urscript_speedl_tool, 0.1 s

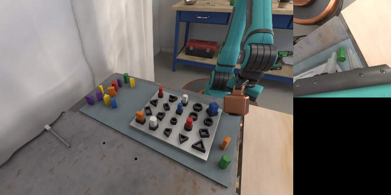R 352 465 454, 0 100 0, 70 0 -71, 30. Camera 1244, -4 65 75, 100 6 0

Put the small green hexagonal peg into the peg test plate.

speedl(in_tool([0.000, 0.000, 0.000, 0.00, 0.00, 0.00]), a=5)
rq_move(255)
